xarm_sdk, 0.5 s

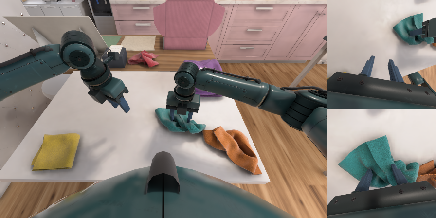R 457 -69 832, 1 0 -100, -18 -98 0, 55. L 424 140 941, 13 -18 -98, -52 -85 8, 39. Base. Head 0 49. Camera 107 0 1288, 66 0 -75, 0 -100 0
right.set_servo_cartesian([457.4, -69.4, 831.6, 180.0, -0.7, -10.1])
right.set_gripper_position(423)
left.set_servo_cartesian([424.0, 140.5, 941.1, 175.1, -11.7, -30.3])
left.set_gripper_position(302)
base.move(0.0, 0.0, 0.0)
head.move(-0.1, 48.8)

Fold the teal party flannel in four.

right.set_servo_cartesian([444.5, -60.4, 827.6, 180.4, -0.1, -10.2])
right.set_gripper_position(422)
left.set_servo_cartesian([424.3, 140.4, 940.8, 175.1, -11.7, -30.3])
base.move(-0.1, 0.2, 0.0)
